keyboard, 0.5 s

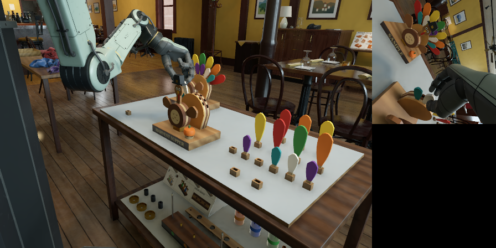R -10 211 967, 36 85 -37, 75 -3 66, 22, tips 20 36 148, 30 77 150, 9 77 149, -13 49 73. Base. Camera 420, 0 38 93, 100 -1 0

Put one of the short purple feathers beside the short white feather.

> d11 r37 s15 i3 j3 z2 middle -1 1 0 ring 0 -1 4
